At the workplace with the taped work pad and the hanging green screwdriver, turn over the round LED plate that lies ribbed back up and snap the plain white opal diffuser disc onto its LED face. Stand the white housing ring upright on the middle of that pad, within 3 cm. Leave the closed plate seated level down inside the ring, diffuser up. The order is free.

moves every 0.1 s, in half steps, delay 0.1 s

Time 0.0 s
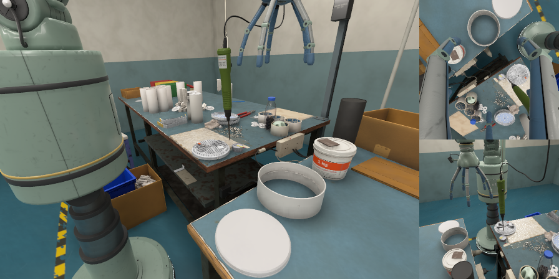C524 R544505393500600500445500584183t500400692i595469692m559581692r441581692l405469692e495410390

hold
R492510499500510500500
R480522499500528500500
R462536498500550500500
R452548497500568500500
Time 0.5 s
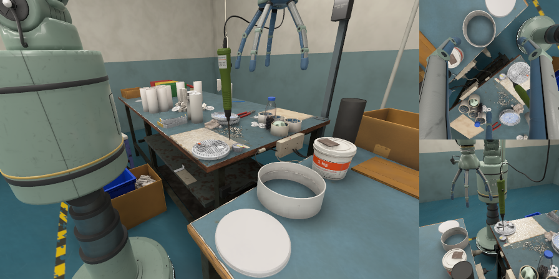C524 R541508393500600500457500590183t500400692i595469692m559581692r441581692l405469692e494409389

R440560495500582500500
R436568495500590502500
R434568498500594502500
R433566502500594500500
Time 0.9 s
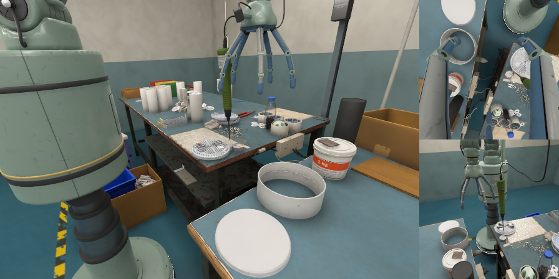C524 R528522392500600500517500598183t500400692i595469691m559581692r441581692l405469692e489409388

R430568506502594500500
R430568512502594502500
R433566518500594502500
R438562523500594500500
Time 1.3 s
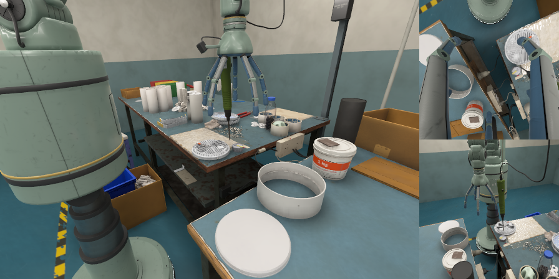C524 R514536394500600500577500564183t500400691i595469691m559581692r441581692l405469692e485413391

R439562527500594500500
R439562531502594500500
R438560537502592500500
R436560539500592502500
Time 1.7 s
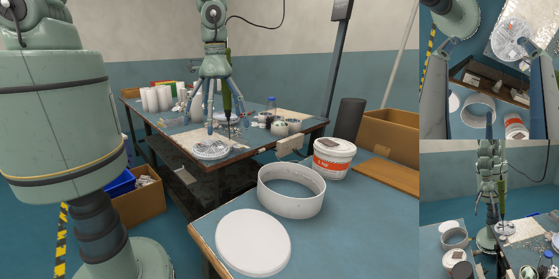C524 R501550401501600500600499500183t500400691i595469691m559581692r441581692l405469692e482421400

R440562540500594500500
R439562542500594500500
R448556539500582500500
R468550540500566500500
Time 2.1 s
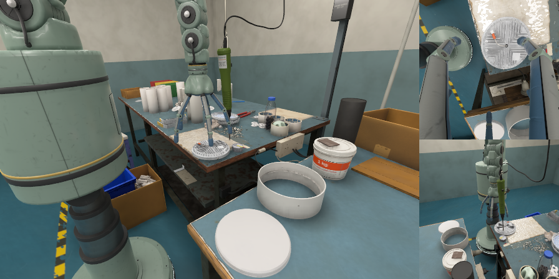C524 R488563409500600500577500436183t500400691i595469691m559581692r441581692l405469692e480431410

R486550540502542500500
R508548542502518498500
R518544541
R519536533
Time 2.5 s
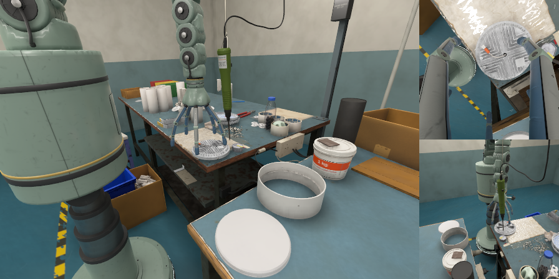C524 R486574418500600499557500418183t500400691i595469691m559581692r441581692l405469692e481441419

R515522520
R509508509
hold
hold
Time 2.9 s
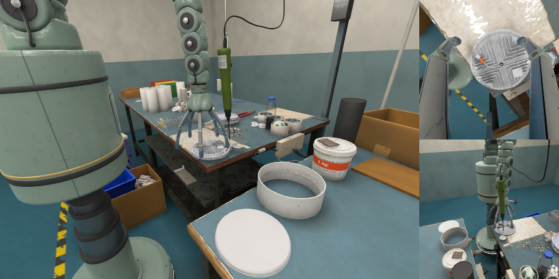C524 R488578422500600500558500418183t500400691i595469691m559581692r441581692l405469692e481447424

hold
Ri503499499l497499499
Ri515495494l485495493
Ri528491486l472491486
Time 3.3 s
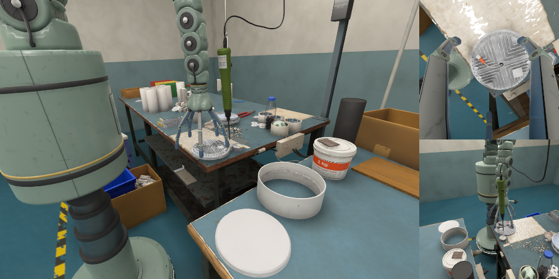C524 R488577422500600500558500419183t500400691i596469691m559581692r441581692l404469691e481447423

Ri530490483l469490483
Ri526491482l474492483
Ri517494486l484495487
hold
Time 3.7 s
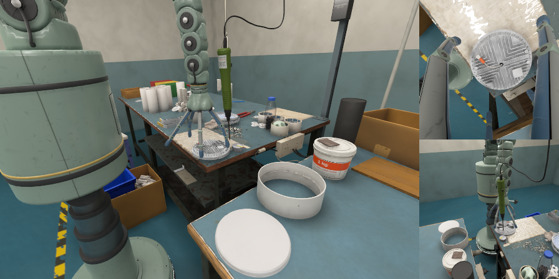C524 R488577422500600500558500419183t500400691i632457671m559581692r441581692l367457671e481447423

Rl495498495
hold
R504510501500504500500t500502501m499499501r501499501l496499496
R510522499500508500500t500514504i496501504m492490504r508490504l499500499
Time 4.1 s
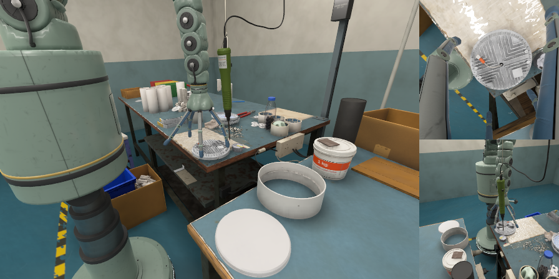C524 R488578422500600500558500418183t500400692i638455665m559581692r441581692l365456669e481447423

R510532498500508500500t500503500i500500501m498498500r502498500l497499497
R508532497t500512503i497501503m493491503r507491503l498499498
R504530501t500526503i495502505m486480504r514480504l501500501
R502530502t500503501i500500499m498497501r502497501l496499496
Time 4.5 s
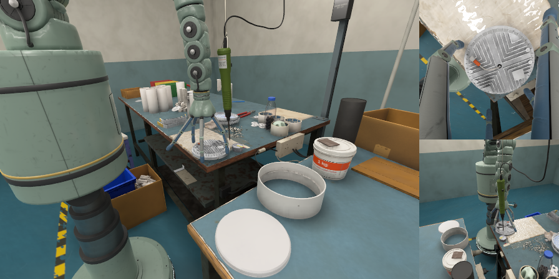C524 R490584421500600500554500416168t500411695i635456669m553573694r447573694l366457670e483453424

R502522500t500487496i505498495m507509496r493510496
Rt500483495m507510496
Rl495498495
Rt500497499m501502499
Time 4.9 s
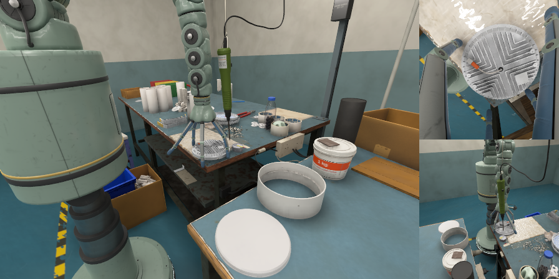C524 R490588421500600500554500416182t500401691i638455665m557579692r444577692l367457670e484457423

Rt500504501
Rt500515501m496494500r503496500
Rt500515500m493491500r507491499
Rt500510500m493490500r507491500
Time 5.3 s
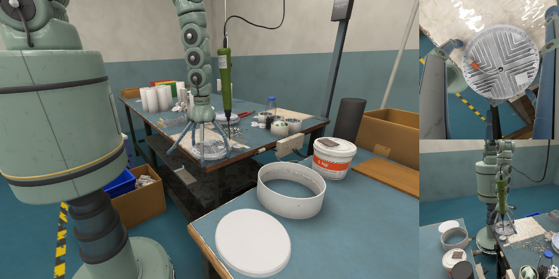C524 R490588421500600500554500416173t500410692i639455665m555576691r445576692l365456669e484457423

Rt500501500m493490500r506491500
Rt500492500m500500501r507491500
Rt500502502i498501502m497496502r503496501l498499498
Rt500513503i492502507m492489503r506492502l501500501
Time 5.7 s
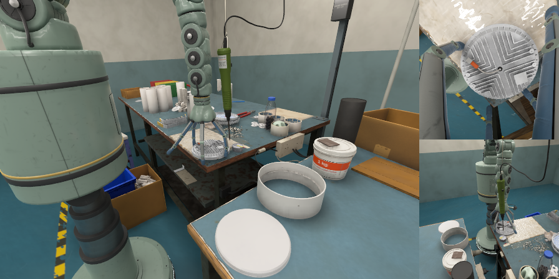C524 R490588421500600500554500416158t500409691i639455665m551570692r454563692l365456669e484457423

Rt500529503i491503508m484478502r512484502l506502505
Rt500527502i491503507m484478502r512483501l509503508
Rt500526501i491503507m482476501r509488499l510503508
R492490497i491503507m479472501r504494499l509503507
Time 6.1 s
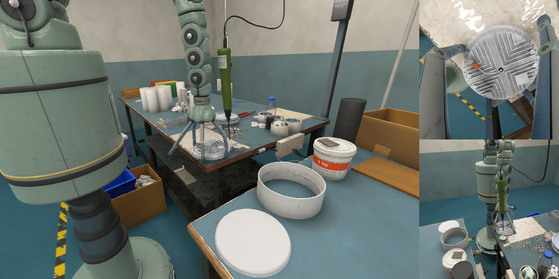C524 R490588421500600500554500416141t500416693i628458674m551570692r466547694l372458675e484457423

R479478495i491503507m478471501l507502505
R462466498498498500500i490503506m477470502l506502504
R451458503495492503500t500518501i490503506m483479502r497504500l504501503
R449456515493476505500t500512501i491503505m486483502r494508500l505502503
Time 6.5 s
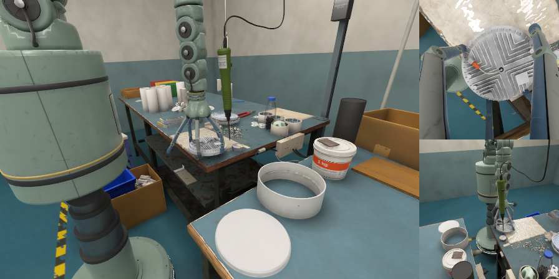C524 R484582421500600500555500417137t500416692i616462683m551570691r468544693l381461682e484452421

R455456530489458506500t500508501i491503505m488486502r492510500l503501502
R460460537483448508500t500504501i494502503m490489502r493510500l499500499
R472464538479446507500i499500500m490490502r495507500l498499498
R485466536477446507500t501513502i505498497m486485502r500499500l497499497e413490582
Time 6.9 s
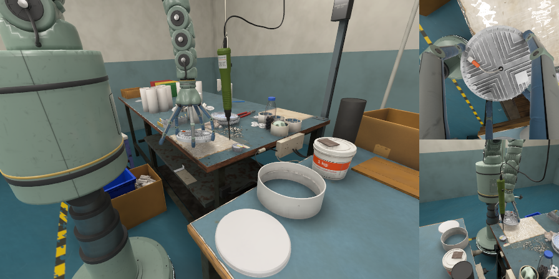C524 R476573427498600491578496437148t500413691i607465687m550569691r460555693l383462683e471444436

R497472532471448504500t501524502i505498497m483480502r507491500l500500499
R506478527466450499500t500529502i499500500m481477502r510487500l505502503e433516555
R510480528464448499500i495502503m480477502l509503505e453518546
R520478529462448496500i494502503m479475502l510503505e468520540
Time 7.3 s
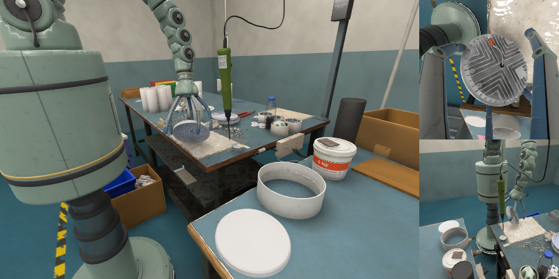C524 R476567432505595469595486473139t500416692i610464686m550569691r466546693l385463683e452445452

R528478526462448496500t501525501i495502503m478474502l507502504e481526536
R528484526462448494500t501523501m477473502l506502503e483536536
R530490527457454488500t501517501i497501501m481480503r497504500e483558536
R532492527455462477500t501514502m483483503r495507500l504501501e482580540
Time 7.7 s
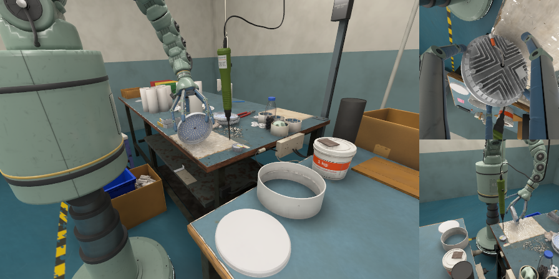C524 R483562437524582448597481516137t500416692i604466689m551570690r468544693l395466689e446450460

R536496530456470471500t501522502m478476503r499501500l501500500e481594550
R537502526456474467500t501524502m476474503r503496500e474610553
R536504519458476468500t501528501m475473502r505493499
R530504515464478472500t501527501m475473502
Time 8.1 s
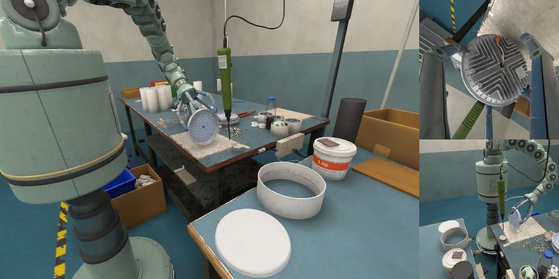C524 R492560441551553432586473543138t500416692i602467689m550569691r467545693l397467689e443470470

R523504509473482478500t501527501m475473502e459578532
R515502508480486485500t501527501m475474502e459548534
R505498505489490492500t501526501m476475502
R502500500496496497500t501526501m475475502
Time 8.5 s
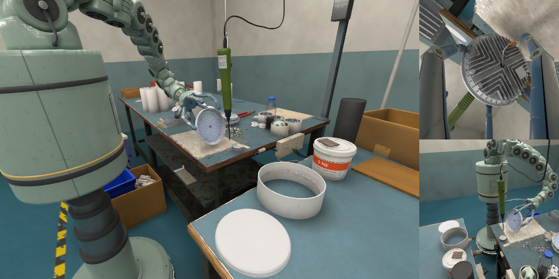C524 R497559443564532430577471557135t500416692i602467689m550569690r470542692l397467689e436488476

Rt501526501m474474502
R498500502500498500500t501525501m474473502
R500500498t501525501m474474502
Rt501525501m474475502
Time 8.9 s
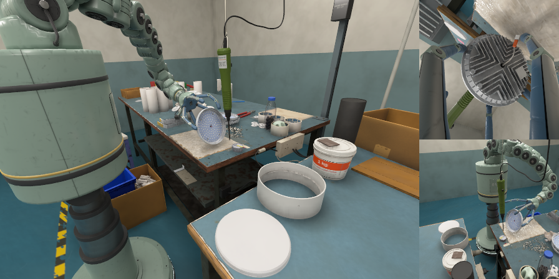C524 R497559443565531431576470558135t500416691i602467689m551570690r470542692l397467689e435490476

Rt501525501m474476502
Rt501525501m474476502
Rt501524501m474476502r500501500
Rt501524501m474476502
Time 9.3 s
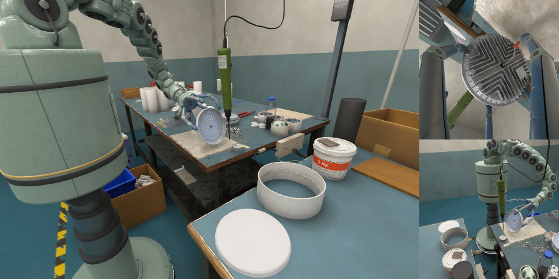C524 R497559443565531431576471558135t500417691i602467689m551570690r470542692l397467689e435490476

Rt501524501m474477502
Rt501524501m473476502
Rt502524501m472475502
Rt502524501m472476502
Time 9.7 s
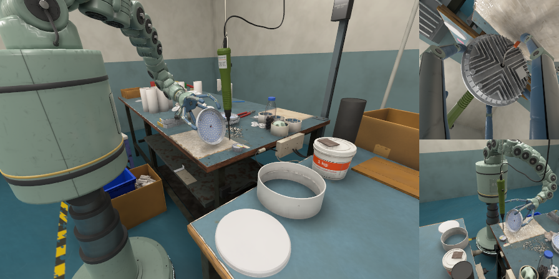C524 R497559443565531431576471558136t500416691i602467689m550569690r469542692l397467689e435490476

Rt502524502m472476502
Rt502524502m472477502
Rt502524502m472477502
Rt502524502m471476502
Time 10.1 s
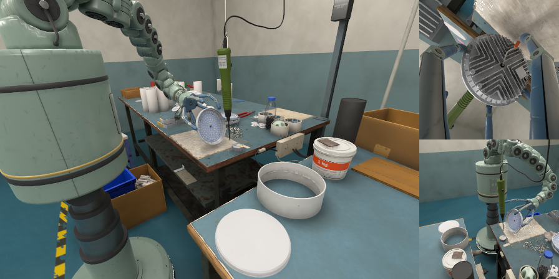C524 R497559443565531431576471558136t500416691i602467689m550569690r469542692l397467689e435490476

Rt502525502m471475502
Rt502525501m470475501
Rt502526501m470475501
Rt502526501m470475501
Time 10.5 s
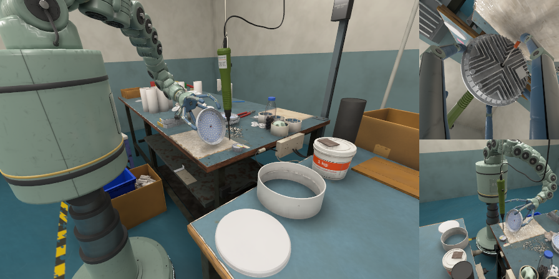C524 R497559443565531431576471558136t500416691i602467689m550569690r469542692l397467689e435490476

Rt502525501m472478502
Rt502524501m472479502
Rt502524501m472479502r499501500
Rt502523501m472480502
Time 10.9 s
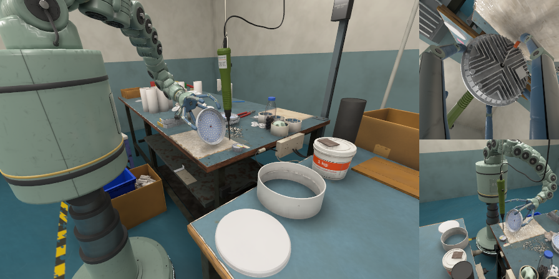C524 R497559443565531431576471558136t500416691i602467689m550569690r469542692l397467689e435490476

R502500500504500503500t502522501m472480502r499502500
R504498499511500510500t502524502m470477502r500500501
R505496495517500519500t502525502m469477502
R507492493523500522500t502526502m469476502r501498500
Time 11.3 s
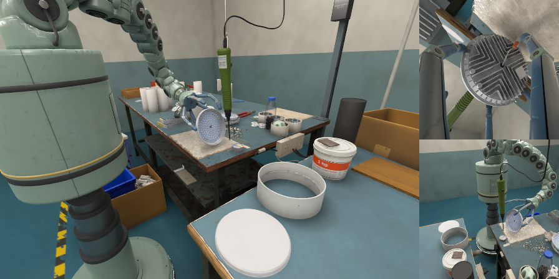C524 R498560443564537433577471557137t500416691i602467689m550569690r468543692l397467689e436486476

R507494491527502524500t502527502m469476502
R508494489526502526500t502527502m468476502
R507494491524502526500t502525502m470479502
R505494495519502521500t502524501m470480502r499502500
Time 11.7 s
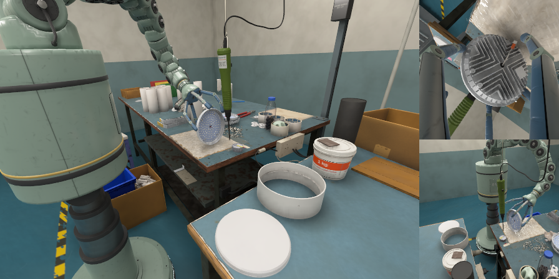C524 R499560441556560442581475553135t500416691i602467689m550569690r470542692l397467689e441467473

R504496499514502514500t502523501m471481502
R501500496507502507500t502522501m471481502r498502500
Rt502524501m468478501r500500501
Rt502526501m467477501r501499500
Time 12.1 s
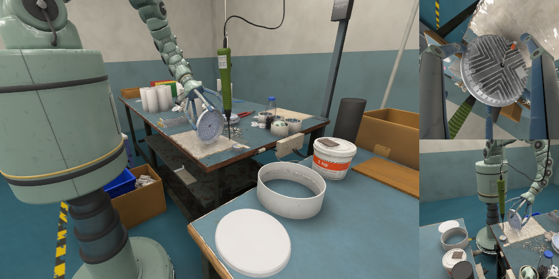C524 R499561441550569447584478550137t500416691i602467689m550569690r468544692l397467689e445458470

Rt502526502m467477502r502498500
Rt502527502m469479502
Rt503524502m470481502r499501500
R502502500t503523502m472482502r498502500
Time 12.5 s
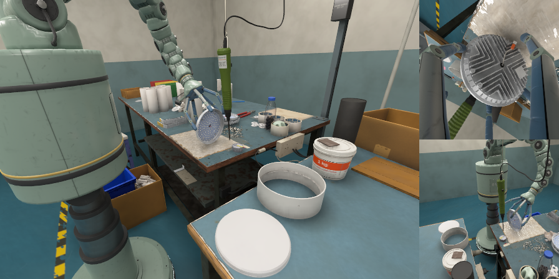C524 R499561441550569447584478550135t500416691i602467689m550569690r470542692l397467689e445458470

R502506500t502521502m473482502r498503500
R500510500t502523502m470480502r499501500
R500510500t502526502m469478502r501498500
R500510500t502527502m469478502
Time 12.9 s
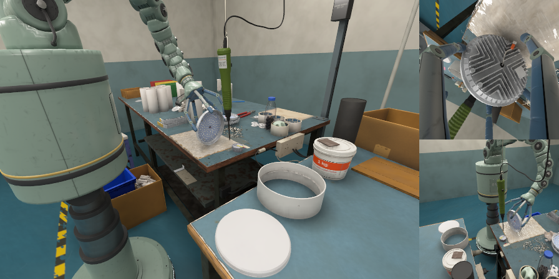C524 R499562441550569447584478550137t500415691i602467689m550569690r468544692l397467689e445459470

R498510500t502527502m468478502
R500498500t502527502m468478502
R500498500t502527502m469479502
Rt502527502m469479502
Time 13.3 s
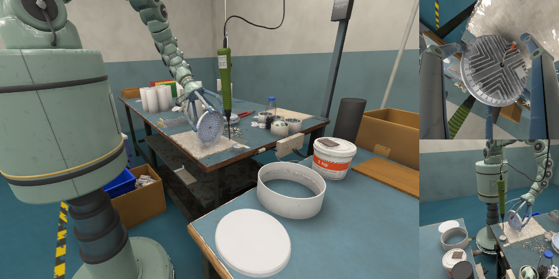C524 R499562441550569447584478550136t500415691i602467689m550569690r469542692l397467689e446459470

Rt502527502m469479502
Rt502526501m468479502
Rt503526501m468479502
R498500500t503525502m469480502
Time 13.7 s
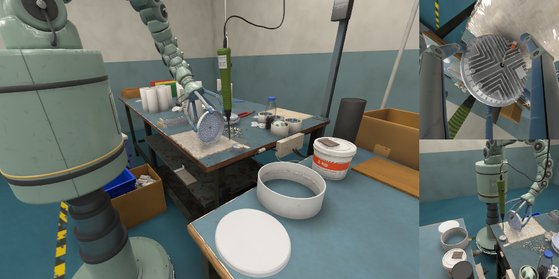C524 R499562441550569447584477550136t500416691i602467689m550569690r469542692l397467689e446460470

R493506505t503524502m470481502r499501500
R486512512503498505500t503523502m471481502
R490512511514498514500t503523501m471481502r499502500
R498510502524500526500t503523501m470480502
